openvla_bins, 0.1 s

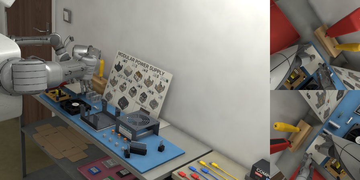R -325 -94 2093, -50 5 86, 43 88 20, 59, tips 26 89 116, 37 158 100, 6 170 104, -25 161 99. L -321 -90 2088, 67 68 -30, 19 -54 -82, 58, tips 26 -88 116, 37 -155 104, 6 -170 104, -24 -161 99. Base. Camera 922, 9 -91 -41

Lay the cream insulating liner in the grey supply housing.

128 128 128 128 128 128 144 128 128 128 128 128 128 128 128 128 128 128 128 128 127 127 128 128 128 140 128 128 128 128 128 128 128 129 129 128 128 129 128 128 128
